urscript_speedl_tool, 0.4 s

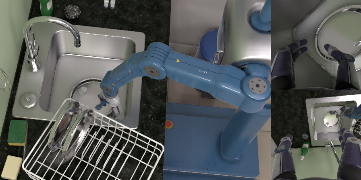R 22 1308 1115, 0 100 0, -9 0 -100, 126, tips 0 -75 146, 12 74 147, -12 74 147. L 36 1775 845, 0 100 -1, -72 1 70, 46, tips 0 32 145, 12 -31 146, -12 -31 147. Camera 1842, 7 88 47, 100 -8 0

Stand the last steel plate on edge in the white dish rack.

speedl(in_tool([0.000, 0.000, 0.000, 0.00, 0.00, 0.00]), a=5) # right
rq_move(0) # right
set_thumb([0.000, 0.000, 0.000]) # right
set_index([0.000, 0.000, 0.000]) # right
set_middle([0.000, 0.000, 0.000]) # right
speedl(in_tool([0.001, -0.002, 0.046, 0.00, 0.00, 0.00]), a=5) # left
rq_move(182) # left
set_thumb([0.000, -0.012, 0.000]) # left
set_index([0.000, 0.015, 0.001]) # left
set_middle([0.000, 0.011, 0.000]) # left
